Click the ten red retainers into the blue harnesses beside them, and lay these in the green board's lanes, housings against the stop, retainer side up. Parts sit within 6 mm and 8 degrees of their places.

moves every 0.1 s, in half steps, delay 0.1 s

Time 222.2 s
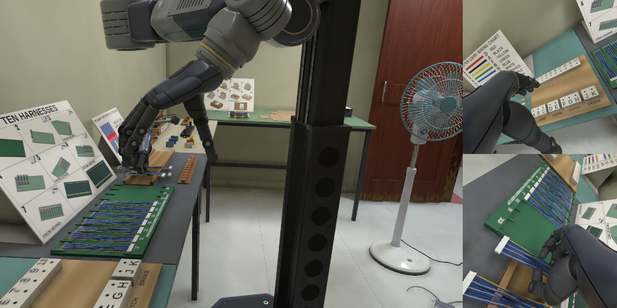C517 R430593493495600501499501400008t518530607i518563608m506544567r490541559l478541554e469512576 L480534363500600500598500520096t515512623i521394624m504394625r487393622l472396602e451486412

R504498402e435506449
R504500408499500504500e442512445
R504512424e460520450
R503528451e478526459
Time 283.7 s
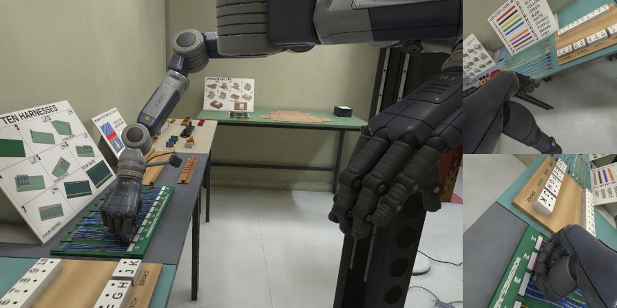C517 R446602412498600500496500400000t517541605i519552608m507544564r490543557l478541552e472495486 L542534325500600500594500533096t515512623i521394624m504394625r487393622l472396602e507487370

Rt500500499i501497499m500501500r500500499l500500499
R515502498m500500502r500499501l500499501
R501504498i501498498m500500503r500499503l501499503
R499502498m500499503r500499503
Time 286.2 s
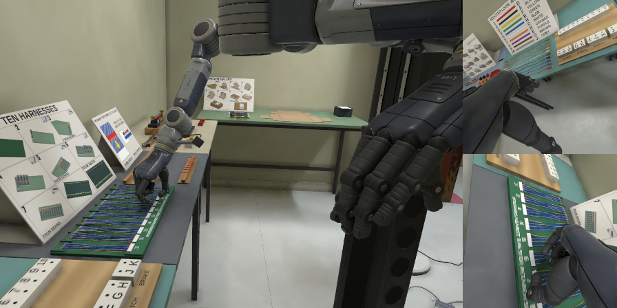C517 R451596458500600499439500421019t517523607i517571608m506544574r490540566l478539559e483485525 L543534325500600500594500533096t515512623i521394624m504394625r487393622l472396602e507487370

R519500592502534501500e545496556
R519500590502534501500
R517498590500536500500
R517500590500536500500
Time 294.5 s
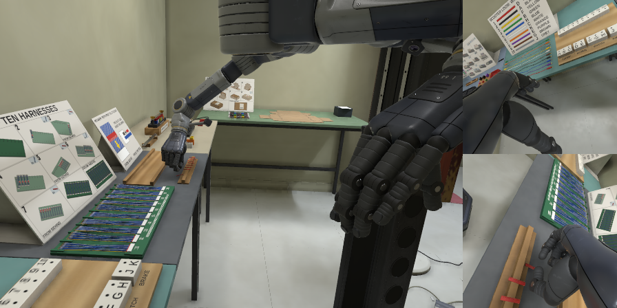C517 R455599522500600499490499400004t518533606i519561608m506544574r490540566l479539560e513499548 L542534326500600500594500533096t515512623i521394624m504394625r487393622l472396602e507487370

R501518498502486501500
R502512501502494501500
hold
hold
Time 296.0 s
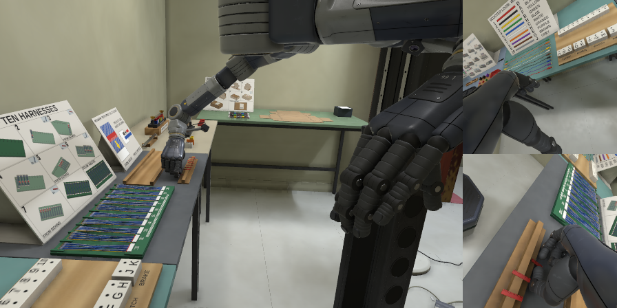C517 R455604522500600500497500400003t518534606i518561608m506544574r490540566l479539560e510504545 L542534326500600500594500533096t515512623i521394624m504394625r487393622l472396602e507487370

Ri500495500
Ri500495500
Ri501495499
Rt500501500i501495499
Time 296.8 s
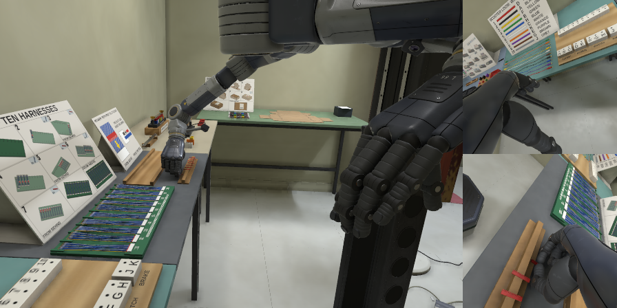C517 R455604522500600500497500400000t517537606i519553608m506543574r490540566l479539559e510504545 L542534325500600500594500533096t515512623i521394624m504394625r487393622l472396602e507487370

Rt500501500i500498499l500500499
Rm500500499
hold
hold
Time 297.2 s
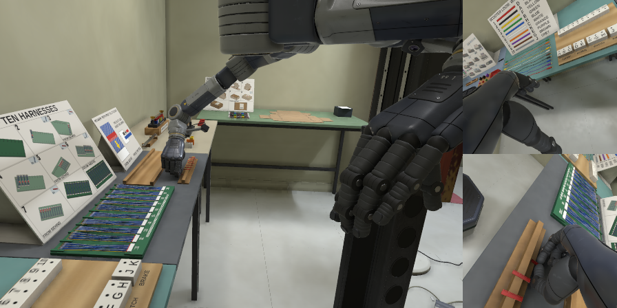C517 R455605522500600500497500400000t517537606i519553608m506543572r490540564l478539558e510504545 L542534326500600500594500533096t515512623i521394624m504394625r487393622l472396602e507487370

hold
R502496499
hold
R502492501
R502478501
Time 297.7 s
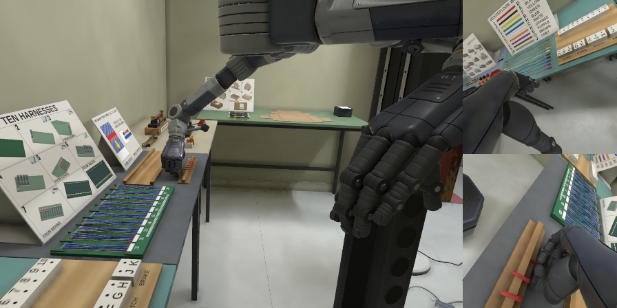C517 R455604522500600500497500400000t517537607i519553608m506543572r490540564l478539558e510503545 L542534326500600500594500533096t515512623i521394624m504394625r487393622l472396602e507487370

R505464497
R519470493500506500500
R533484486500512500500
R530502487499512502500
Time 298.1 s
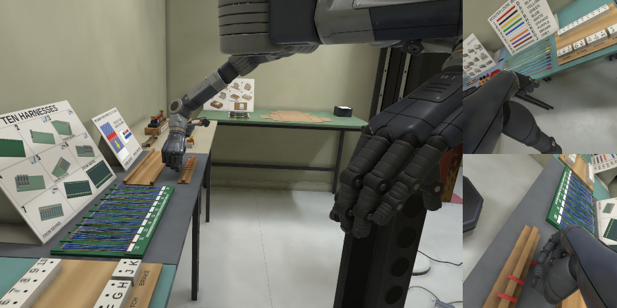C517 R457599521500600500494500400000t517537607i519552608m506543572r490540564l478539558e515498549 L542534325500600500594500533096t515512623i521394624m504394625r487393622l472396602e507487370

R520514493
R509512496500502500500
hold
R502500499
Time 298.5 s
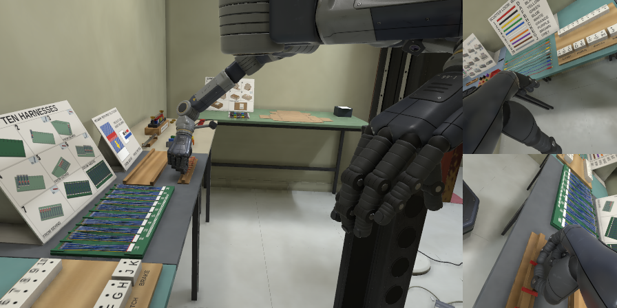C517 R461601520500600500489500401000t517537607i519552608m506543572r490540564l478539558e517499550 L543534326500600500594500533096t515512623i521394624m504394625r487393622l472396602e507487371

hold
hold
R502498499
hold
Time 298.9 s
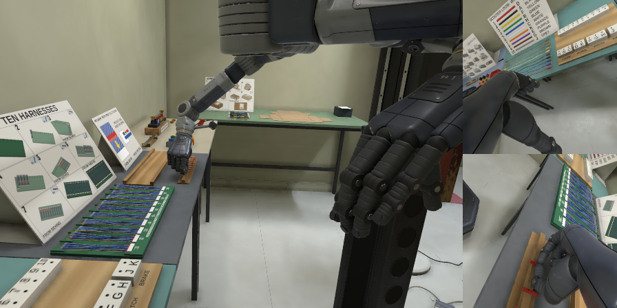C517 R461601520500600500489500401000t517537607i519552608m506543572r490540564l478539558e517499550 L543534326500600500594500533096t515512623i521394624m504394625r487393622l472396602e507487370

hold
R502498499
hold
R502498499
hold
Ri500499500
Rt500500499i500499500
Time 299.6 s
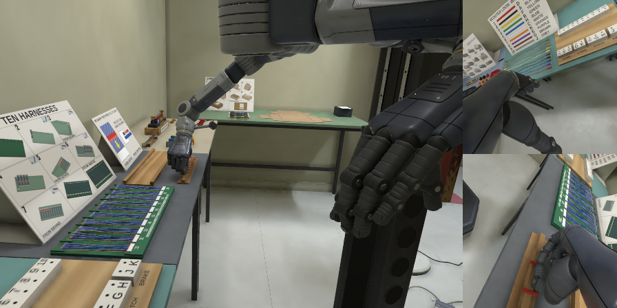C517 R461601520500600500489500401000t517537607i519552608m506543572r490540564l478539558e517499550 L542534326500600500594500533096t515512623i521394624m504394625r487393622l472396602e507487370

Rt500498500i500502500
Rt500497500i500503500
Rt500494501i499508500
Rt500498500m500500501r500500501l500500501
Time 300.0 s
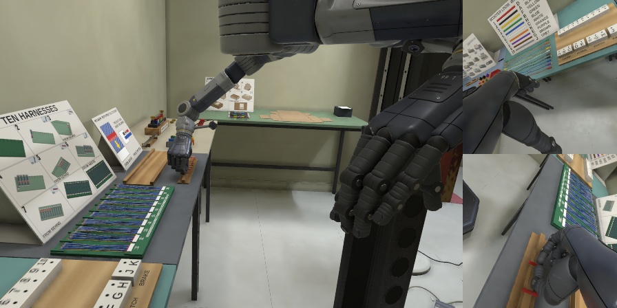C517 R461601520500600500489500401000t517534607i519555608m506543572r490540564l478539558e517499550 L542534326500600500594500533096t515512623i521394624m504394625r487393622l472396602e507487370

hold
Rm500500502r500500501
Rm500500501r500500501
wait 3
R502490499t500492500i499508500
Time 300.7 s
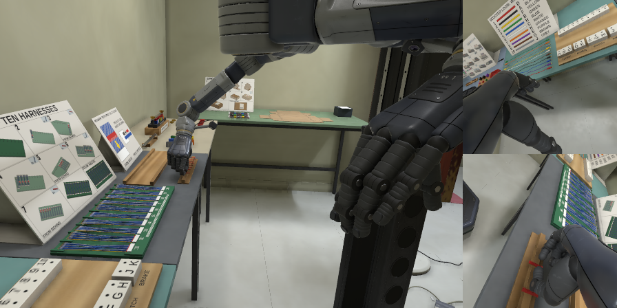C517 R461601520500600500489500401004t517533607i518560608m506543574r490540566l478539559e517499550 L542534326500600500594500533096t515512623i521394624m504394625r487393622l472396602e507487370

R502484499500502500500t500490501i499511499
R502488499500508500500t500491501
R502494501500516500500t500496500
R504498501500524500500t500499499
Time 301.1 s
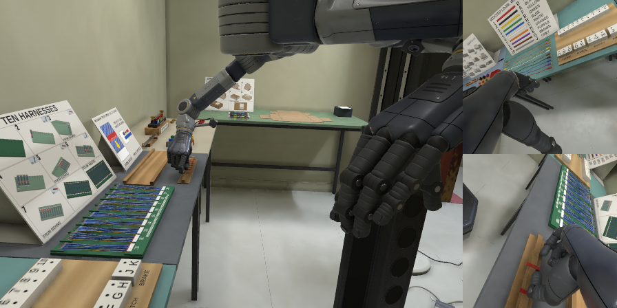C517 R461599520500600500485500401019t517523608i517571607m506543574r490540566l478539559e519497551 L542534325500600500594500533096t515512623i521394624m504394625r487393622l472396602e507487370

R504498499500530500500
R504496499500534500500
R502496499500536500500
R502498501499536502500
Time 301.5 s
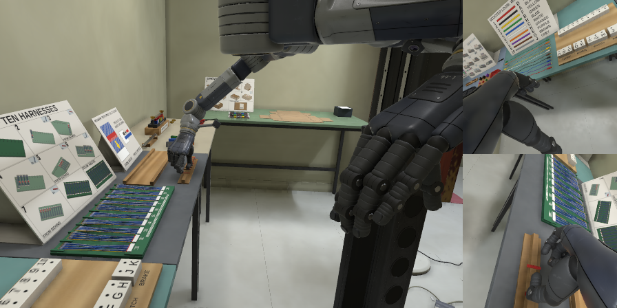C517 R461599520500600500463500407019t517523607i517571607m506543574r490540566l478539559e524495554 L542534326500600500594500533096t515512623i521394624m504394625r487393622l472396602e507487370

R504498501499536502500
R504496499500536500500
R502496499500534500500
R504498501500534500500
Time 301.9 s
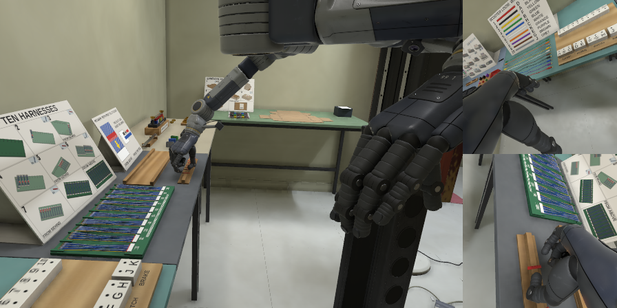C517 R462598520500600500439500421019t517523607i517571607m506543574r490540566l478539559e529493555 L543534326500600500594500533096t515512623i521394624m504394625r487393622l472396602e507487371

R502498501500536500500
R502498499500536500500
R504498499499536502500
R504498499501534502500
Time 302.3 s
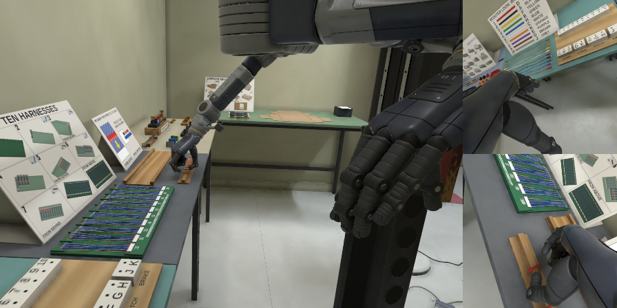C517 R462598520500600500420500440019t517523607i517571607m506543574r490540566l478539559e531490556 L542534326500600500594500533096t515512623i521394624m504394625r487393622l472396602e507487371

R502496501502534501500
R502496499500536500500
R502498499500536500500
R502498501500534500500
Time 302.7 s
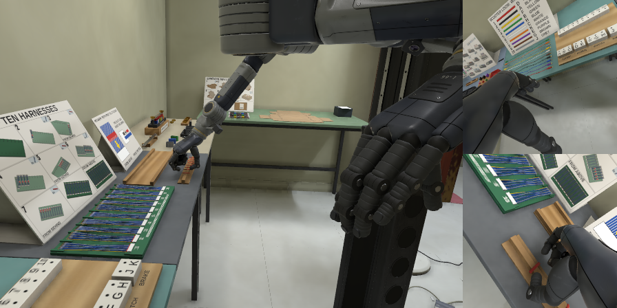C517 R462598520500600500407500464019t517523607i517571607m506543574r490540566l478539559e528487556 L542534325500600500594500533096t515512623i521394624m504394625r487393622l472396602e507487371

R502498501500534500500
R504498499500534500500
R504498499500532500500
R504498499502524501500
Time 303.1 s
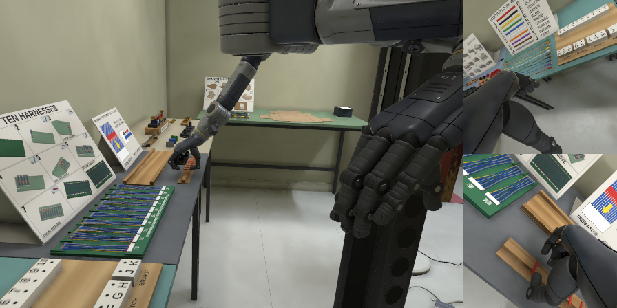C517 R462598521500600500401500490019t517523607i517571607m506543574r490540566l478539559e525485555 L542534326500600500594500533096t515512623i521394624m504394625r487393622l472396602e507487371

R502498499502516501500
R502498499500508500500
hold
hold
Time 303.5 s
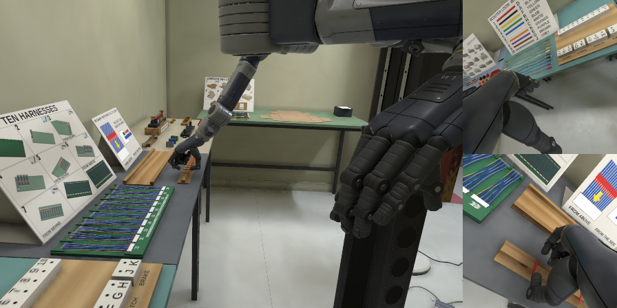C517 R462598521500600500400500500019t517523607i517571607m506543574r490540566l478539559e524485555 L542534325500600500594500533096t515512623i521394624m504394625r487393622l472396602e507487371

R502506501
R502512501
R502514501
R500512500
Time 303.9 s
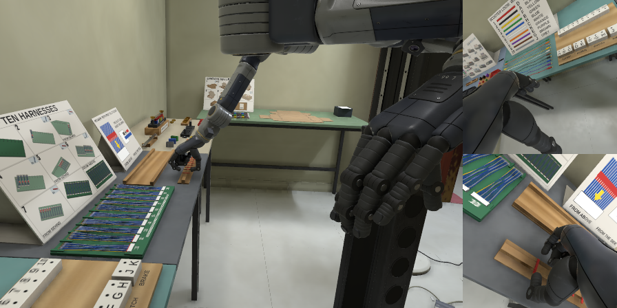C517 R462600521500600500400500500019t517523607i517571607m506543574r490540566l478539559e524488555 L542534325500600500594500533096t515512623i521394624m504394625r487393622l472396602e507487371

R502508501
hold
R502498501
hold
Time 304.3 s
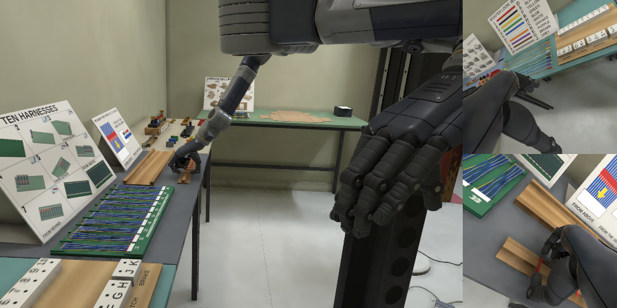C517 R462601521500600500400500500019t517523607i517571607m506543574r490540566l478539559e525489555 L542534325500600500594500533096t515512623i521394624m504394625r487393622l472396602e507487371

hold
hold
Rt500505500i500495500
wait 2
Ri500495501
Rt500501500
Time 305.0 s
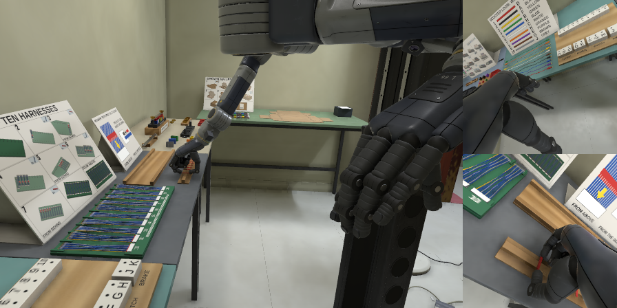C517 R462601521500600500400500500012t517528607i517567607m506543574r490540566l478539559e524489555 L542534325500600500594500533096t515512623i521394624m504394625r487393622l472396602e507487371

Rt500499500i500499500
Rt500498500r500500499
Rm500500499l501500499
Rt500501499i500498499
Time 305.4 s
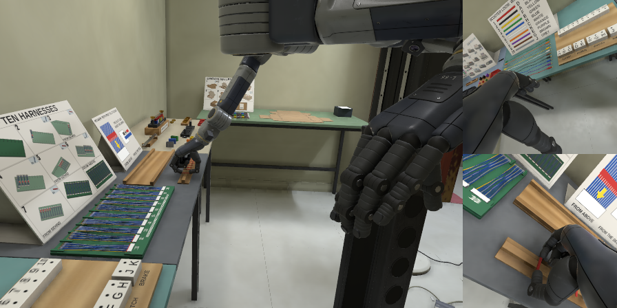C517 R462601521500600500400500500013t517526607i517565608m506543574r490540566l478539559e524489555 L542534325500600500594500533096t515512623i521394624m504394625r487393622l472396602e507487371

hold
Rt500501500i500498500m500500501r500500501l500500501
Ri500499500
Rm500501500r500501500l500500499
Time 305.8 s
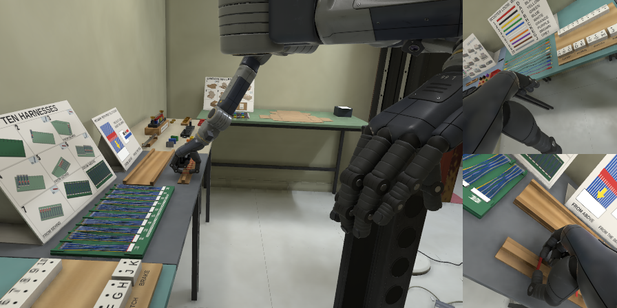C517 R462601521500600500400500500011t517527606i518564608m506543574r490540566l479539559e524489555 L543534325500600500594500533096t515512623i521394624m504394625r487393622l472396602e507487371

Rm500500499l500500499
Rr500500499
R502496499
hold
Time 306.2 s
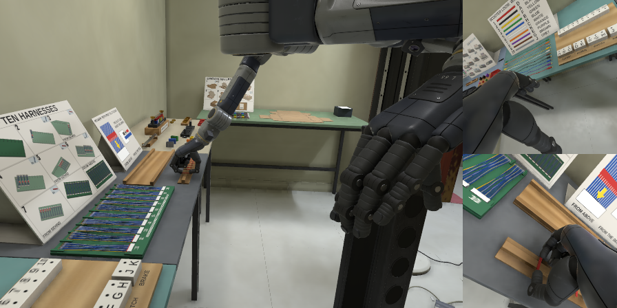C517 R462601521500600500400500500011t517527607i518564608m506543573r490540565l479539558e524489555 L542534325500600500594500533096t515512623i521394624m504394625r487393622l472396602e507487371

R501490496
R499480487500496500500
R496480470500486500500
R493488450500476500500
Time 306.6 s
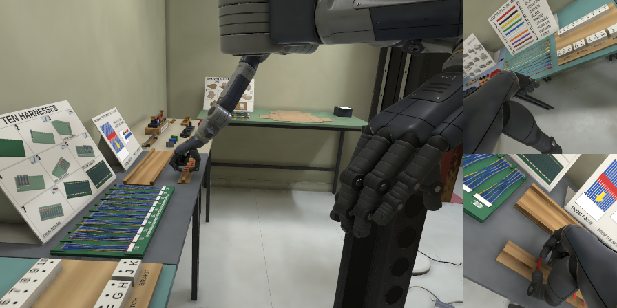C517 R462598518500600500400500496011t517527607i518564608m506543573r490540565l479539558e523486554 L543534326500600500594500533096t515512623i521394624m504394625r487393622l472396602e507487371

R489496433500470500500
R486498422500466500500
R487500418500464500500
R487498418500464500500
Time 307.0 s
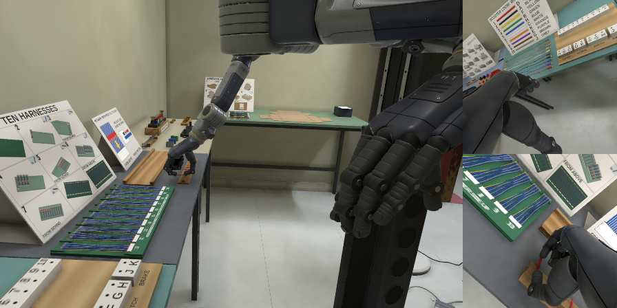C517 R459598502500600500404500471011t517527607i518564608m506543573r490540565l479539558e513486550 L542534325500600500594500533096t515512623i521394624m504394625r487393622l472396602e507487371

R487498418500462500500
R487498418499462502500
R485498417499464502500
R485498417500464500500
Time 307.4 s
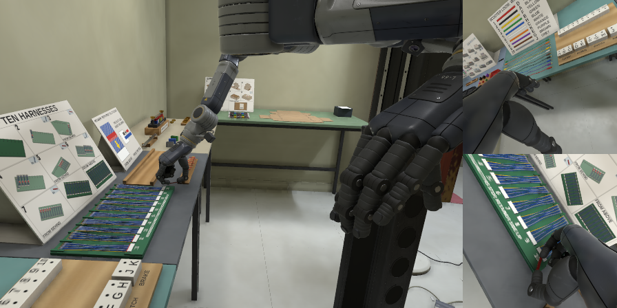C517 R456598484500600500416500445011t517527607i518564608m506543573r490540565l479539558e501487543 L542534325500600500594500533096t515512623i521394624m504394625r487393622l472396602e507487370

R485498417500464500500
R487498418500462500500
R487498418498462499500
R486498420498464499500
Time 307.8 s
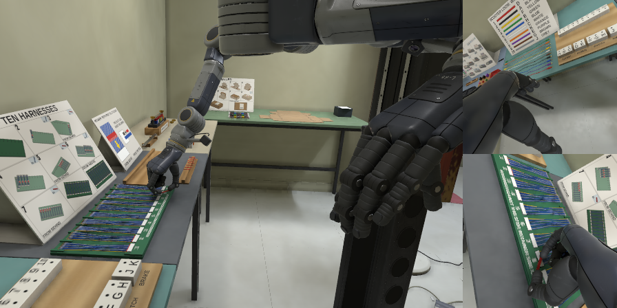C517 R453598465500600500435500424011t517527607i518564608m506543573r490540565l479539558e488486531 L542534325500600500594500533096t515512623i521394624m504394625r487393622l472396602e507487370

R487498418499464502500
R487498418499464502500
R487498418500464500500
R487498418500464500500e465512430
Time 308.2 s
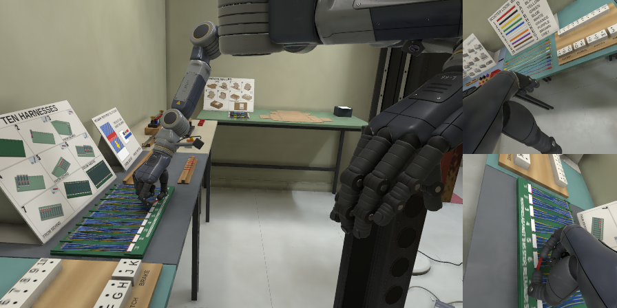C517 R450598447500600500459500409011t517527607i518564608m506543573r490540565l479539558e478486516 L542534325500600500594500533096t515512623i521394624m504394625r487393622l472396602e507487370

R485498417500462500500
R486498420500462500500
R487498424498466501500
R488498430498468501500
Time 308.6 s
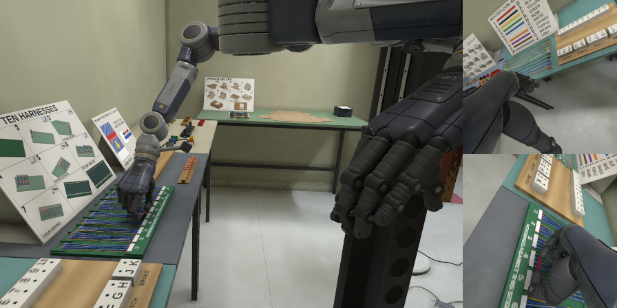C517 R447598429500600500486500401011t517527607i518564608m506543573r490540565l479539558e473490502 L542534325500600500594500534096t515512623i521394624m504394625r487393622l472396602e507487370

R490504445500476500500
R497516466500486500500
R500518484499492502500
R501508496
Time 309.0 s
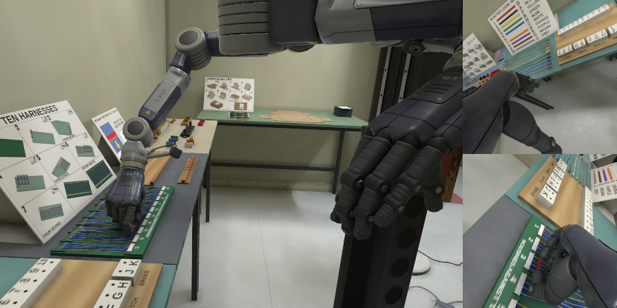C517 R446601421500600500499500400011t517527607i518564608m506543573r490540565l479539558e473495493 L543534325500600500594500533096t515512623i521394624m504394625r487393622l472396602e507487370

hold
hold
hold
hold
R504502501
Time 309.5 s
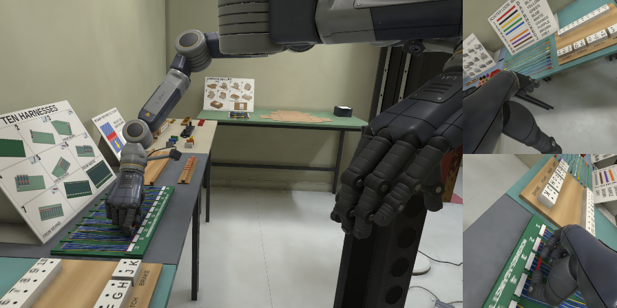C517 R445601421500600500499500400011t517527607i518564608m506543573r490540565l479539558e473495493 L543534325500600500594500533096t515512623i521394624m504394625r487393622l472396602e507487370

R504504499500502500500
R504504499
R504504499
hold
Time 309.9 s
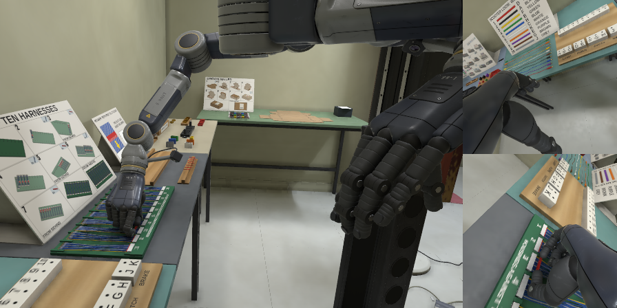C517 R446602421500600500498500400011t517527607i518564608m506543573r490540565l479539558e473496493 L543534325500600500594500533096t515512623i521394624m504394625r487393622l472396602e507487370

hold
hold
hold
Ri500500501
Rt500498500i500502500
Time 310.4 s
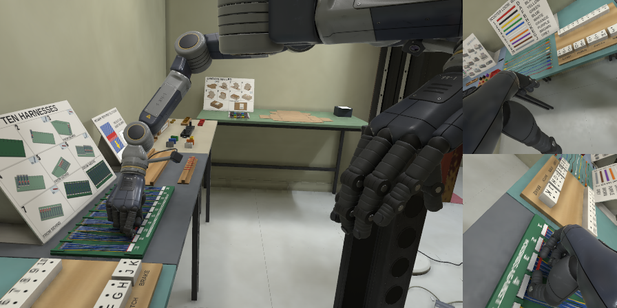C517 R446602421500600500498500400011t517527607i518564608m506543573r490540565l479539558e473496493 L543534325500600500594500533096t515512623i521394624m504394625r487393622l472396602e507487370

hold
Rt500499500
Rt500501500
Rt500501500
R502496501
R496496501
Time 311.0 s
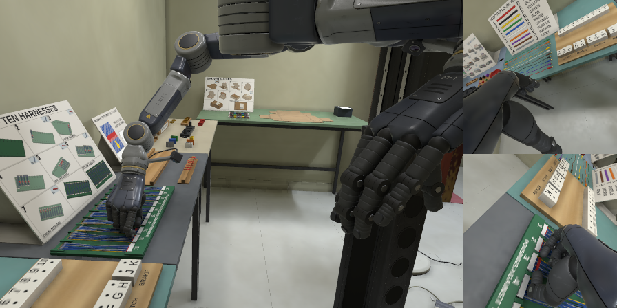C517 R446602420500600500498500400013t517526607i518566608m506543573r490540565l479539558e473496493 L543534325500600500594500533096t515512623i521394624m504394625r487393622l472396602e507487370

R485498502
R485498500i500501500m500500501r500500501l500500501
R494498500
hold
